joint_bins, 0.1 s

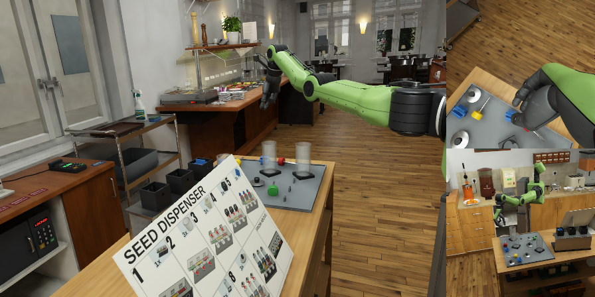R joints 93 104 30 -101 47, -54 -818 270, 50 2 -87, -72 -55 -43, 10, tips 15 34 124, 24 60 126, 7 59 125, -10 40 66. Torso joints 678. Base. Camera 861 164 519, -55 -78 -30, -80 59 -8

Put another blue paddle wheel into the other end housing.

128 128 128 128 128 27 128 128 128 128 128 128 128 128 128 128 128 128 120 128 128 128
